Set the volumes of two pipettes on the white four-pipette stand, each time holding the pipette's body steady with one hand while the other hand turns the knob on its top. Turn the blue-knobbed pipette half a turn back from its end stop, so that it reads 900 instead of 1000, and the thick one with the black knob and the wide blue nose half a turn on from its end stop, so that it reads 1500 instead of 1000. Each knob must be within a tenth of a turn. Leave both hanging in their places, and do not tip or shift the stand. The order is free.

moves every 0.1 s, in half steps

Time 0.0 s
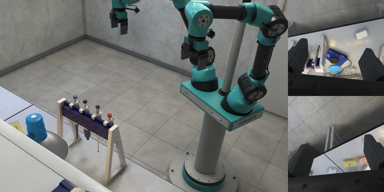C534 R474659636500600500554500416094 L557646526499600500553501415094

hold
L485512506495498496500
L463532513488498490500
L444548521483498486500
L437552523479496485500
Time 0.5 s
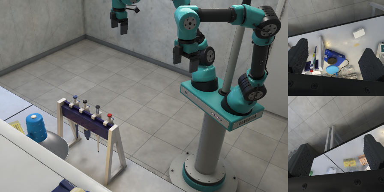C534 R474659636500600500554500416094 L548654529507599491554488417094

L430556525475494487500
L427560525472494487500
L421564526471496489500
L419562526470496493500
L420562524468496494500
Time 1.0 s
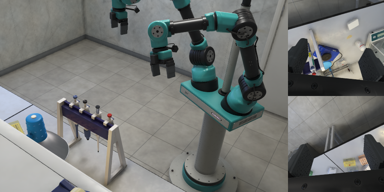C534 R474659636500600500554500416094 L527670536518592465556461427094

L421562523467496496500
L418562523466498500500
L420560524465498505500
L418560523465500507500
L417562522465500510500
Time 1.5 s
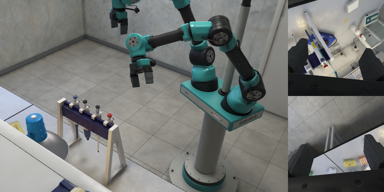C534 R474659636500600500554500416094 L507686542518578440558442443094

R496502486497498503500 L419558519466502516500
R487506466494496508460 L419558519466504519462
R479510441490492512460 L422556516469504521500
R470516423486490517460 L423554514471504523500
R468518411482488519460 L427550512472506524500
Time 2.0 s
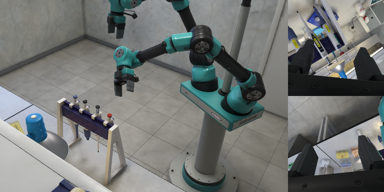C534 R469662621490599491559499419071 L483703548504556417569439461070

R465520404481488520460 L429548511474508528500
R464520400481488520468 L433544509476510529500
R462522398481488520500 L437542507479510529500
R462522401481488520500 L439538504482510532500
R462524401481490520500 L442536501483512533500
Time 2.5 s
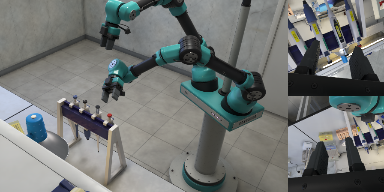C534 R459668594474593472568497427034 L465715550483536408581453466056

R464524403481490520500 L448532501484514531500
R465524401481490520500 L450530500487514531500
R465526401481490520500 L454526496489514532500
R465528401481490520500 L457526493490516534500
R464528403481490520500 L461522491492518532500
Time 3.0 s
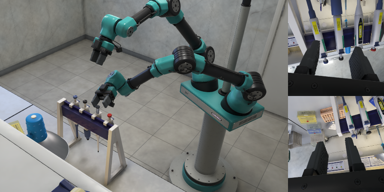C534 R450675567462580454576498434034 L452723550462518409587475459056

R464528403478492521500 L465520489494518532500
R467528408479492519500 L469514487496518530500
R469528415482492519500 L472514487497520529500
R473524426484494516500 L477510486498518527500
R479518444487496513500 L485506487498514522500
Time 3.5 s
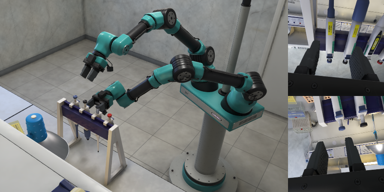C534 R442682546455566440580500440034 L445726547446504416584495446056

R487510466491498508500 L491504492500510513500
R495504488 L497502495501506506500
R498500499
hold
L500498500500500500484
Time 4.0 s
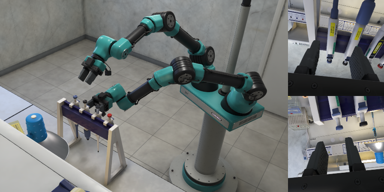C534 R441684541453562437580500440034 L444727546442500418582500442056

R497502497500498500500 L492500494
R492506491503496500500 L483502483
R486512483504494498500 L472504471
R484516476505492497500 L464502462
R480518473505490497500 L462506455
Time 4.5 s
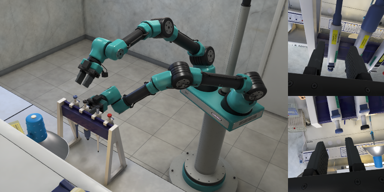C534 R438686537458565436584500445034 L437727539442500418582500442040

R480518471501486498500 L463504451
R479518472498486499500 L467502455
R482516475497486500500 L472500459
R490510481496488502500 L480500465
R493506486496492502500 L485500477
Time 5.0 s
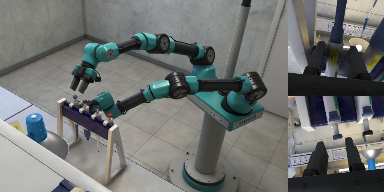C534 R434690531466564431589500455034 L430728529442500418582500442040

L490500487
hold
R499498502499500502500
R498502499 L500500500500500500460
hold
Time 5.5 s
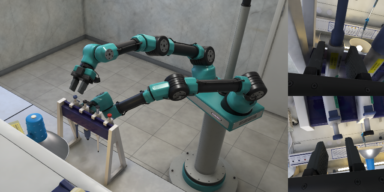C534 R433691530466563430590500456034 L428728527442500419581500442035

hold
hold
hold
hold
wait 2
R496506492496500502500
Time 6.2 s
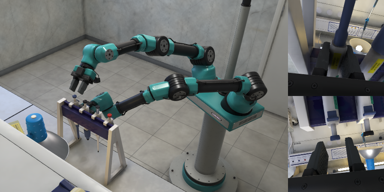C534 R433690530466562429590500456034 L428728527442500419581500442024

R492512485492500504500
R491518482489500507500
R492514485489500507500
R493510486491500505500
R495510488493500502500
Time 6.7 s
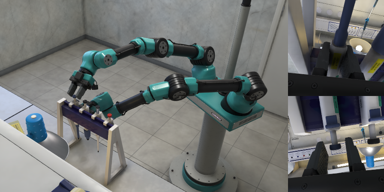C534 R431695525463554424590500456034 L428728527442500419581500442024

R497504495496500502500
R498502499
hold
R501500498500500500466
hold
hold
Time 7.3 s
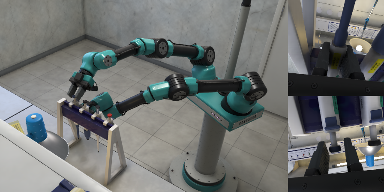C534 R431695525463553424590500456025 L428728527442500419581500442024

hold
hold
hold
R499500502500502500500
R499500502500514500500
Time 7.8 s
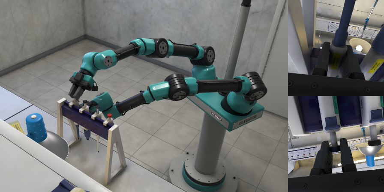C534 R430695525461553424589500454018 L428728527442500419581500442024

R496500502500526500500
R497500503500530500500
R497500503500528500500
R497500503500526500500
R497500500500524500500
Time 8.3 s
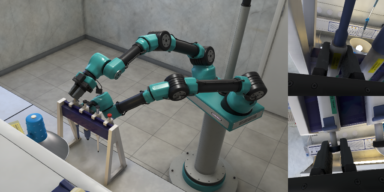C534 R430695526443553437574500433018 L428728527442500419581500442024

R499500502500526500500
R499500502500528500500
R497502503500530500500
R497502503500534500500
R497500503500534500500
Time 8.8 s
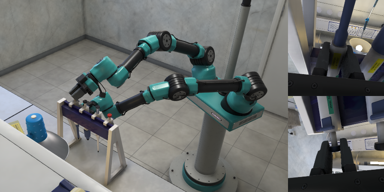C534 R429695526428553455553500415018 L428728527442500419581501442024

R497500503500536500500
R496500505500534500500
R497500503500530500511
R499502502500518500500
hold
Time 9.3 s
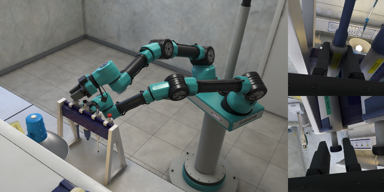C534 R429695527419553474531499405029 L429728527442500419581500442024

R499500502
R500500500501498498500
R501500498501486498500
R501500496500472500500
R500498500499466502500
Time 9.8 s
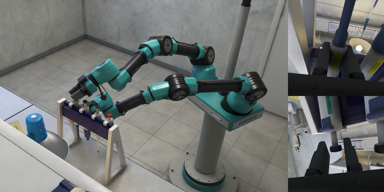C534 R429695526424553463543500410029 L428728527442500419581500442024

R503500497500466500500
R503500497500466500500
R503502497500466500500
R500498500500468500500
R503500497500472500500
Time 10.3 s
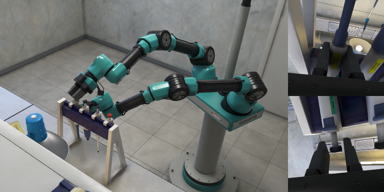C534 R429695526438553441569500428029 L428728527442500419581500442024

R501500498500476500500
R503500500501476498500
R504500498501474498500
R503502497500474500500
R503502497500470500500
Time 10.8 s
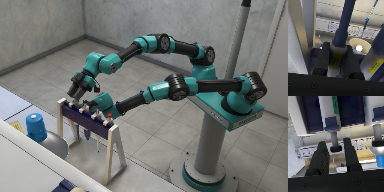C534 R430695525454553429584500446029 L428728527442500419581500442024

R504500498500470500500
R504500498500480500500
hold
hold
R500498500500500500471
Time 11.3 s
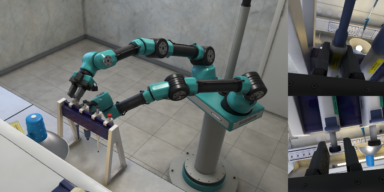C534 R431695525463553424590500456028 L428728527442500419581500442024

hold
R500500500
hold
R500502500500502500500
R499502502500514500500
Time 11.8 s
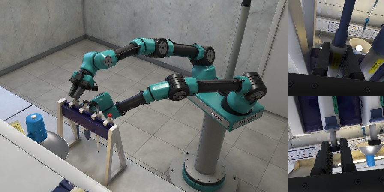C534 R430695525462553424589500455017 L428728527442500419581500442024

R496502502501526498500
R497500503501530498500
R497502503500528500500
R497502503500526500500
R496502502500524500500
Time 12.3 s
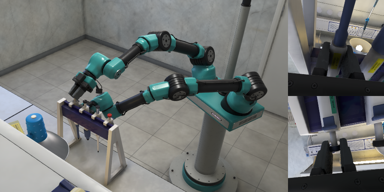C534 R430695525444553437574499433017 L428728527442500419581500442024

R497502500502526501500
R499502502502528501500
R497502503500530500500
R496502505500534500500
R496502505500536500500
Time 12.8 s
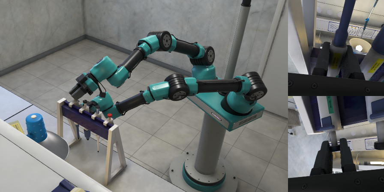C534 R429695526428553455553500415017 L428728527442500419581501442024

R496502505500536500500
R497502503500534500500
R497502503503530500512
R497502503503518500500
R499502502500506500500
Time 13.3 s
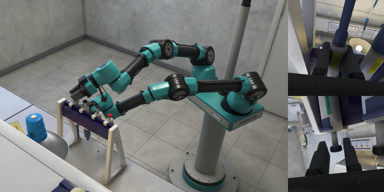C534 R429695527419553474531500405029 L429728527442500419581500442024

hold
hold
hold
R500500497500486500500
R499500494500472500500
R500498497500466500500
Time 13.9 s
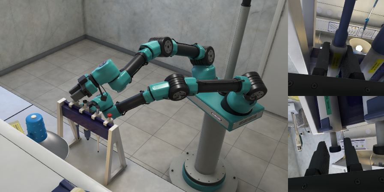C534 R429695526422553466540500408029 L428728527442500419581500442024

R503500497500466500500
R503500497500466500500
R503502497500466500500
R501498498500468500500
R501498498500472500500
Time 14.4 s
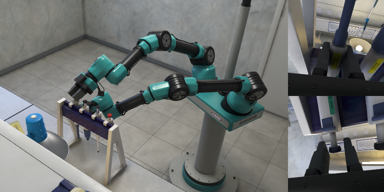C534 R429695525437553443567500426029 L428728527442500419581500442024

R503502497500476500500
R501502498500476500500
R503500500501474498500
R504500498501474498500
R504500498500470500500
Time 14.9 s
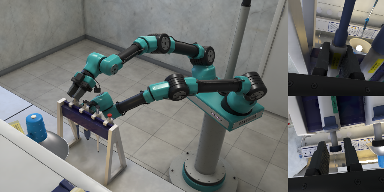C534 R430695525452553430583500444029 L428728527442500419581500442024

R504502498500470500500
R501498498500480500500
R503500497
hold
R500500500500500500471
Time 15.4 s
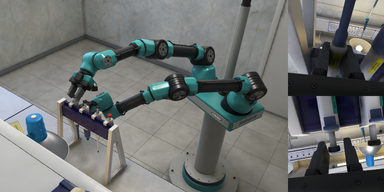C534 R431695524463553424590500456029 L428728527442500419581500442024

hold
hold
hold
R500500500500502500500
R499500502500514500500
